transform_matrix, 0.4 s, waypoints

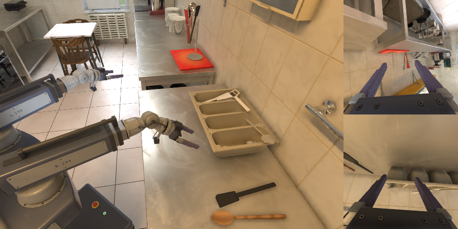R 562 -467 962, 56 -55 -61, 70 71 1, 80. L 694 171 1026, 94 0 -34, 0 100 0, 80. Camera 34 -712 1604, 62 43 -66, 58 -82 1
right matrix: -0.431 0.705 0.563 0.562 0.436 0.709 -0.554 -0.467 -0.790 0.007 -0.613 0.962; gripper: 0.080
left matrix: -0.343 -0.001 0.939 0.694 -0.002 1.000 0.001 0.171 -0.939 -0.001 -0.343 1.026; gripper: 0.080

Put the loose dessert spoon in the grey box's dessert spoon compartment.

done
